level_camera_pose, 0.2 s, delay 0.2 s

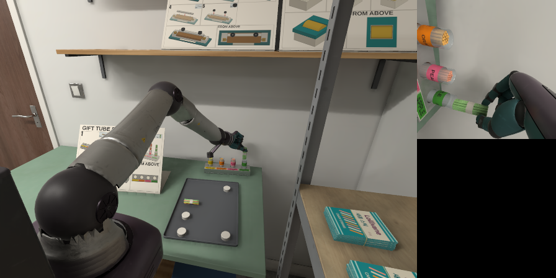R 184 474 966, 83 55 12, -13 -1 99, 6, tips 15 33 125, 16 62 126, 7 44 67, -10 42 60, -21 40 55. Base. Camera 612, 0 40 92, 100 -1 0
R546618492583555512487499599006t500500500i500500500m500500500r500500500l500500500 B500500500

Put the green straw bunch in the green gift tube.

R547620492582555515487492599000t501505499i501495499m500501499r500499499
